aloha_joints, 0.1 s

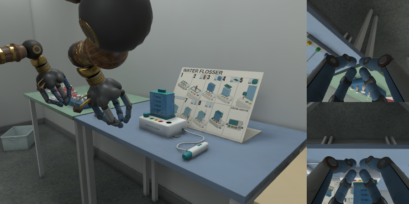R joints 62 43 -130 116 4 -79 33, 505 -87 99, 47 0 -88, 62 71 33, 17, tips 0 -19 179, 19 0 179, 0 18 179, -19 0 179. L joints 10 -25 2 125 0 -74 -9, 460 326 114, 43 10 -90, -90 -1 -43, 16, tips 0 18 178, 18 0 179, 0 -18 179, -18 0 179. Torso joints 583. Base. Camera 33 -781 365, 66 71 -23, 73 -68 -1
[0.171, -0.433, 0.029, 2.177, -0.007, -1.287, -0.159, 0.08, 0.000, 0.018, 0.178, 0.018, 0.000, 0.179, 0.000, -0.018, 0.179, -0.018, 0.000, 0.179, 1.076, 0.743, -2.268, 2.022, 0.067, -1.388, 0.573, 0.09, 0.000, -0.019, 0.179, 0.019, 0.000, 0.179, 0.000, 0.018, 0.179, -0.019, 0.000, 0.179, 0.583, 0.000, 0.000, 0.000]

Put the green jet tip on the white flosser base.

[0.164, -0.428, 0.027, 2.186, -0.007, -1.292, -0.169, 0.08, 0.000, 0.018, 0.179, 0.019, 0.000, 0.179, 0.000, -0.018, 0.179, -0.018, 0.000, 0.179, 1.071, 0.758, -2.260, 2.031, 0.083, -1.392, 0.554, 0.09, 0.000, -0.019, 0.179, 0.019, 0.000, 0.179, 0.000, 0.019, 0.179, -0.019, 0.000, 0.179, 0.584, 0.000, 0.000, 0.000]
